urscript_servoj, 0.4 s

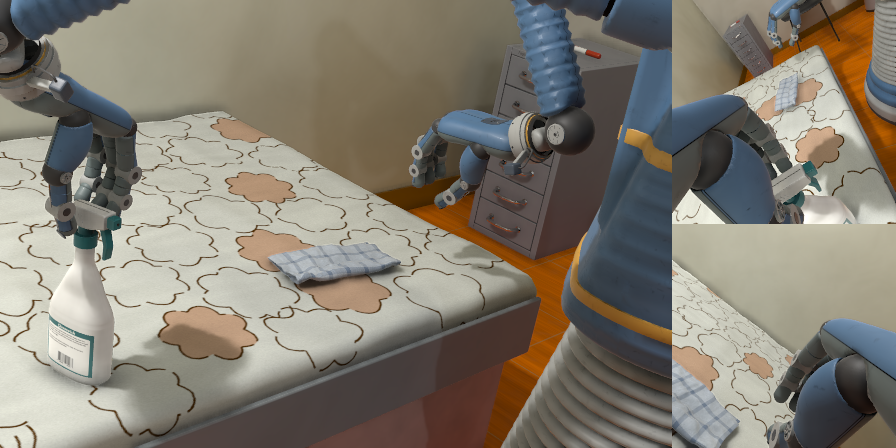R joints 102 -6 15 131 29 94 -4, 528 -224 627, 38 -19 -91, 89 -20 41, 31, tips 26 46 198, 37 103 200, 7 103 200, -22 104 193. L joints 99 16 -24 41 -126 84 46, 744 478 709, 0 0 -100, 4 100 0, 48, tips 27 -38 198, 37 -112 200, 7 -113 199, -22 -113 194. Torso joints 141. Camera -131 1452 1303, 41 -82 -40, -85 -50 14
servoj([1.7750, -0.0982, 0.2653, 2.2796, 0.5119, 1.6339, -0.0729]) # right
rq_move(204) # right
set_thumb([0.026, 0.046, 0.198]) # right
set_index([0.037, 0.103, 0.200]) # right
set_middle([0.007, 0.103, 0.200]) # right
set_ring([-0.022, 0.104, 0.193]) # right
servoj([1.7271, 0.2854, -0.4153, 0.7141, -2.1985, 1.4731, 0.8013]) # left
rq_move(175) # left
set_thumb([0.027, -0.038, 0.198]) # left
set_index([0.037, -0.112, 0.200]) # left
set_middle([0.007, -0.113, 0.199]) # left
set_ring([-0.022, -0.113, 0.194]) # left
set_torso([0.141])

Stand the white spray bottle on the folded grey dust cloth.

rq_move(205) # right
set_thumb([0.026, 0.047, 0.198]) # right
servoj([1.7277, 0.2852, -0.4152, 0.7151, -2.1986, 1.4725, 0.8004]) # left
rq_move(198) # left
set_thumb([0.027, -0.046, 0.198]) # left
set_index([0.037, -0.104, 0.200]) # left
set_middle([0.007, -0.106, 0.199]) # left
set_ring([-0.022, -0.104, 0.194]) # left
